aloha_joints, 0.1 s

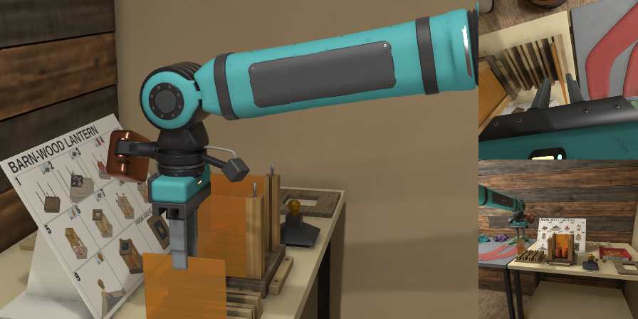R joints -7 -5 105 0 80 -2, 602 68 158, 0 0 -100, -17 99 0, 30. Camera 160 847 518, 40 -88 -24, -91 -41 -2
[-0.125, -0.084, 1.834, 0.001, 1.388, -0.041, 0.27]

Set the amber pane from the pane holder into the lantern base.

[-0.126, -0.082, 1.857, 0.001, 1.362, -0.041, 0.27]
